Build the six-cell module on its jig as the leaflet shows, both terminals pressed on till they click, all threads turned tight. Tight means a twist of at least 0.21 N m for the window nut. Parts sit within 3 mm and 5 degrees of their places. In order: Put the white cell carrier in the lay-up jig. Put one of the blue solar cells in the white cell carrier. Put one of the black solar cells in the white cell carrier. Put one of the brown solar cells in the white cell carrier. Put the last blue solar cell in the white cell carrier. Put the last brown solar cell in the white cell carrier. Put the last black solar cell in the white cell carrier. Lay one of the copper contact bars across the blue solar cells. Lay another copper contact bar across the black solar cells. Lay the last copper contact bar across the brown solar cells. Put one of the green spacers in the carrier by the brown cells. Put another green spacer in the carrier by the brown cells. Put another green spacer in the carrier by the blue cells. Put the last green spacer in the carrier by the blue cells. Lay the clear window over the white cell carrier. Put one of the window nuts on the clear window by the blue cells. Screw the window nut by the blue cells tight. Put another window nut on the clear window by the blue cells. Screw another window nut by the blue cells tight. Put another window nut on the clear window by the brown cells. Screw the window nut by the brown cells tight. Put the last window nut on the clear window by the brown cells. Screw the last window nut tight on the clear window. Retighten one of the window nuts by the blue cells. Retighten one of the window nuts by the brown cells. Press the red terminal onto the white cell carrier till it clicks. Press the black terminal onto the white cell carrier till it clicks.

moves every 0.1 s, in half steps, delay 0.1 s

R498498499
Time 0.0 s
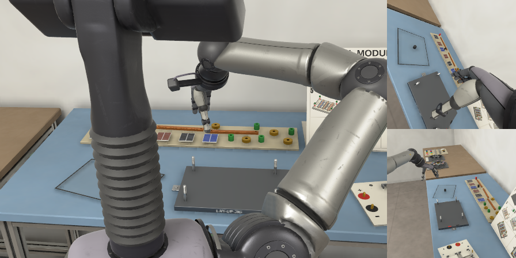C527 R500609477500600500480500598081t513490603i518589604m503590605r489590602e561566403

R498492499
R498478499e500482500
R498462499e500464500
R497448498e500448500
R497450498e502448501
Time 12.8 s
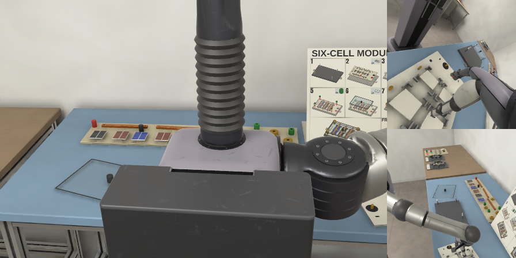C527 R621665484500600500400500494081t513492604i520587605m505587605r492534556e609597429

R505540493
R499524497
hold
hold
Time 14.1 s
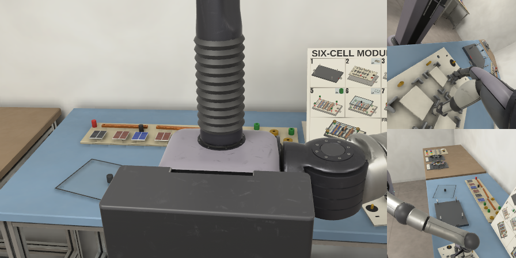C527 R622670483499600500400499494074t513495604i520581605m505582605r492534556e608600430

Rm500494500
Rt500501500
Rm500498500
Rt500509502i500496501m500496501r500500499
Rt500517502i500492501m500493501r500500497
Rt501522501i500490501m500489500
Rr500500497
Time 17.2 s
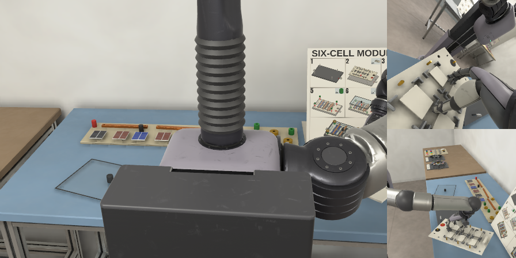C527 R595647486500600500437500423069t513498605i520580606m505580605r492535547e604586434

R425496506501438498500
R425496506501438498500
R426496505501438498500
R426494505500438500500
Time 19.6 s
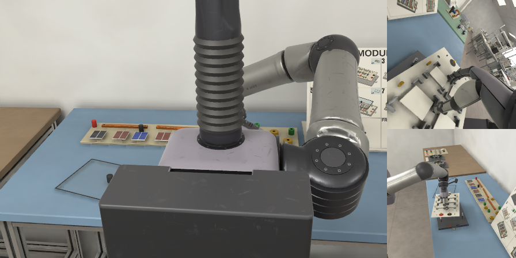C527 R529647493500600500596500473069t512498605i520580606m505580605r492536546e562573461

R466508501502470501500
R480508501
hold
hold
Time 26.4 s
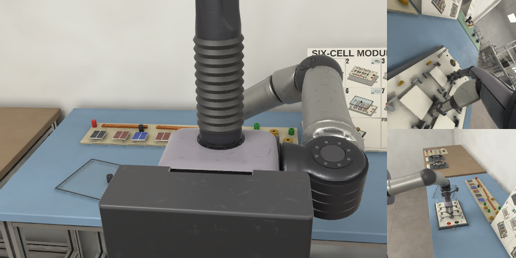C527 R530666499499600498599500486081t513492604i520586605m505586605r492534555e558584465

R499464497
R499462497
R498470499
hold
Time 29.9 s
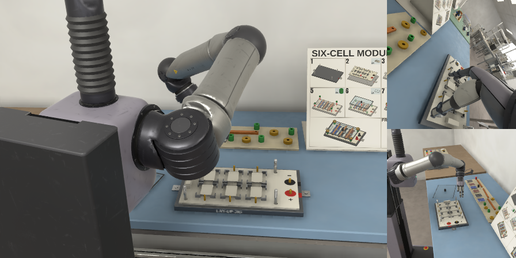C527 R502647534499600499591500458081t513492604i520586605m505587605r492534556e521574488

B517541476
B513532481
B509523486
B505513492
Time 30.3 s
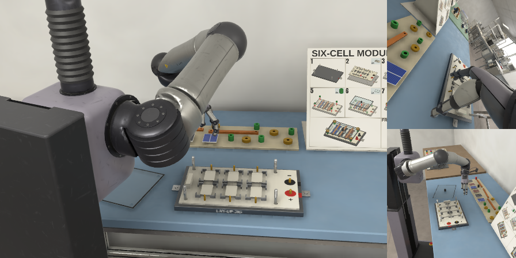C527 R497647542499600499588500452081t513492604i520586605m505587605r492534556e514574495

hold
hold
hold
hold
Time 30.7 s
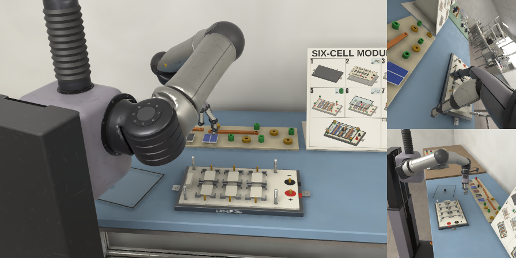C527 R498647542499600499588500452081t513492604i520586605m505587605r492534556e513574496

hold
R502498526500492500500t500505500i500497500m500495500
R508498552501482498500t500513500i500489500m500488500
R516500593501468496500t500512500i500489500m500488500
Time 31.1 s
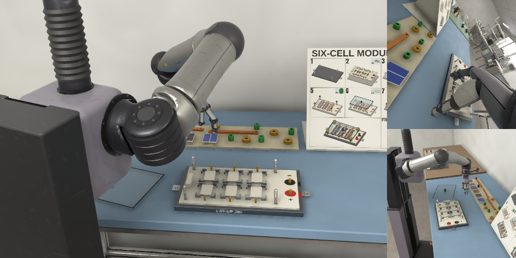C527 R499647546499600499590500457065t513501605i520578606m505578605r492534556e512574497

R521504624501456496500t500510500i500490500m500489500
R522524637502452494500i500496500m500495500
R522548627502454494500i500496500m500497500
R515568588502468497500t500506500i500499500m500498500
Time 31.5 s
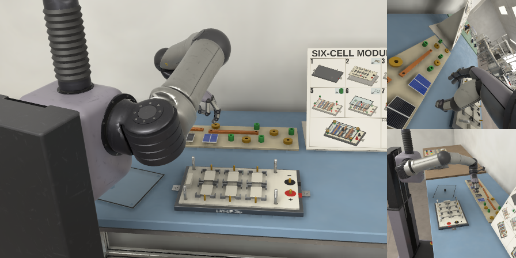C527 R502650564501600498597498476051t513508605i520572606m505571605r492534556e503581504

R509572550t499500500i500499500m500499500
R504554519503492499500t500505500i500498500m500497500
R499532504t500498500i500499500m500501500
Rm500501500
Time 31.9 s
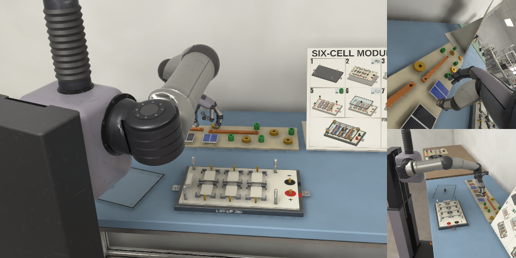C527 R503660570502600499599498484046t513511605i520570606m505569605r492534556e500589507

Rm500501500
hold
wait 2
R505508493
R509520487
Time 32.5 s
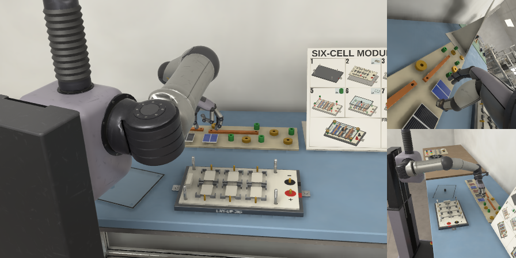C527 R503660570502600500599498484049t513509605i520570606m505570605r492534556e500590507

R513534485
R513542485501500498500
R508538488
R503532492
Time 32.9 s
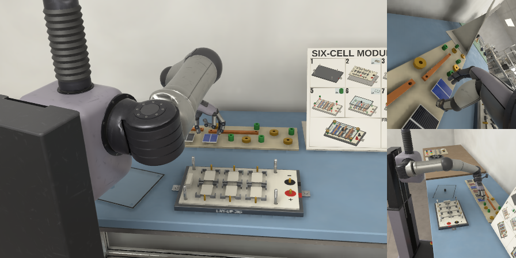C527 R505665568502600500599497485049t513509605i520570606m505570605r492534556e502592506

hold
R498508499
hold
hold
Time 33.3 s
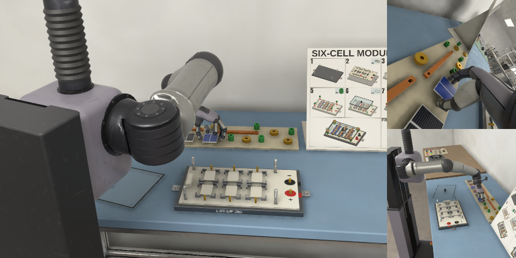C527 R505669568503600500599497484049t513509605i520570606m505570605r492534556e502593506

hold
Rt500505500i500496500m500495500
hold
Ri500496500m500495500
Rt499500500i500495500m500495500
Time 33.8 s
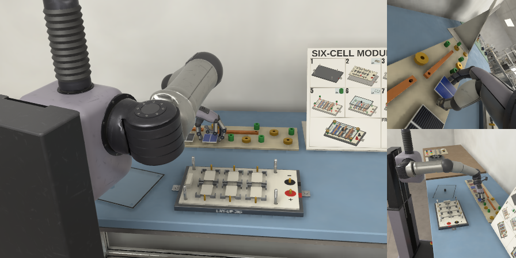C527 R505669568503600500599497485043t513512605i520567606m505567605r492534556e502593506

Rt500499500i500495500m500501500
Rt500504499i500499499m500499499r500500499
Rt501507499r500500498
Rt501508499i500499499m500497499r500500497
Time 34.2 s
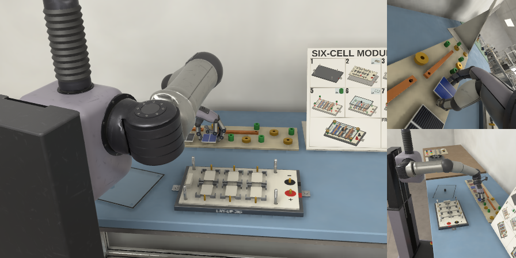C527 R505669568503600500599497485042t513512604i520566605m505566605r492534555e502593506

Rt500505500m500497500
Rr500500498
Rr500500498
hold
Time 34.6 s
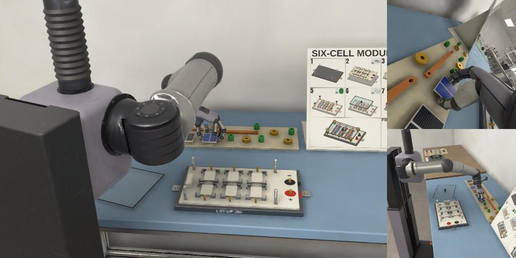C527 R505669568503600500599497485041t513512605i520566605m505566605r492534551e502593506

hold
R498478499
R499456497
R498420492
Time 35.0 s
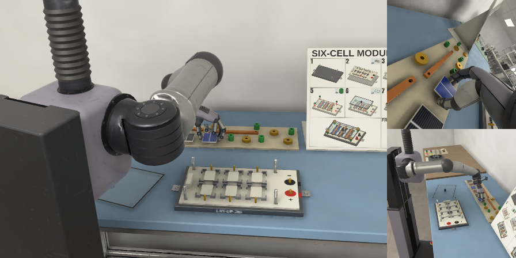C527 R505667568503600500599497485041t513512605i520566605m505566605r492534551e502592506

R498398479
R495394448
R493406412
R489436378
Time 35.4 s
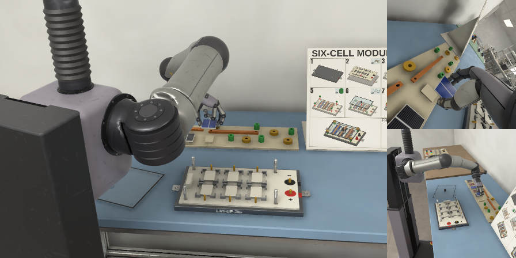C527 R505652562503600500599497485041t513512605i520566605m505566605r492534551e508579501

R487464357
R485486346
R484496343497500501500
R486500342
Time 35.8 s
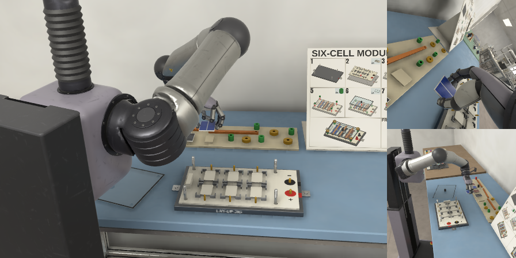C527 R503647540503600501599497485041t513512605i520566605m505566605r492534551e518569490

R485506346
R487532367497500501500
R490560396
R494576435
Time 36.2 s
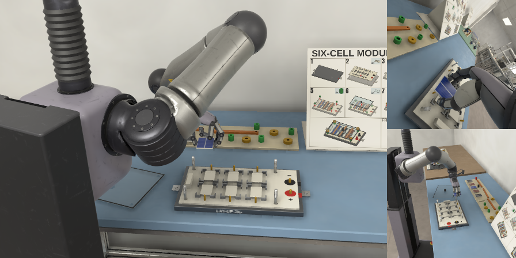C527 R501651518503600500599497485041t513512605i520566605m505566605r492534551e524566483

R497574466t501505499i499498500r500501499
R497550486
hold
R497510498
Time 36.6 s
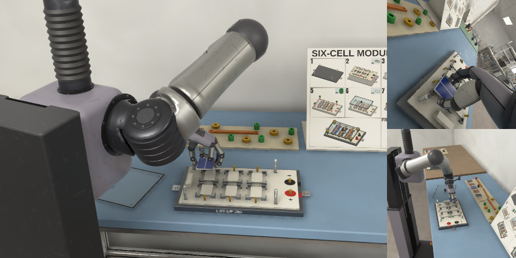C527 R501660514503600499599497485041t513512604i520566605m505566605r492535550e524571486

hold
R497500501
hold
hold
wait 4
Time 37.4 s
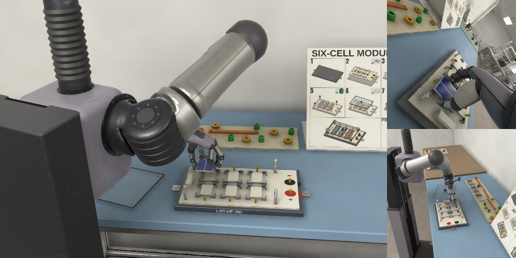C527 R501661514503600499599497485041t513512604i520566605m505566605r492535550e524571486

R499500502
hold
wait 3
Rt499505500i500497500m500497499
hold
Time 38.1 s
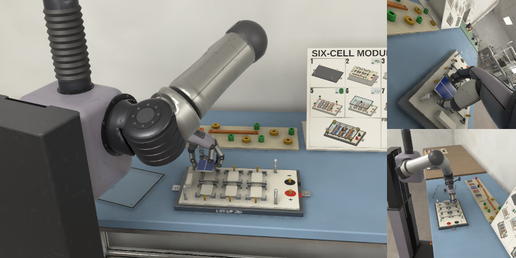C527 R501661515503600499599497485041t513512604i520566605m505565605r492535550e524571486

hold
R505506493497498501500
R509514487494498501500
R513522482493496500500
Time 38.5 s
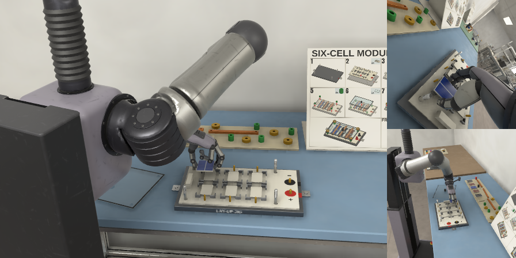C527 R502662514502600498599497486041t512512604i520565605m505565605r492535550e524571486

R511526484493498500500
R508520488
R503512495
R499506497
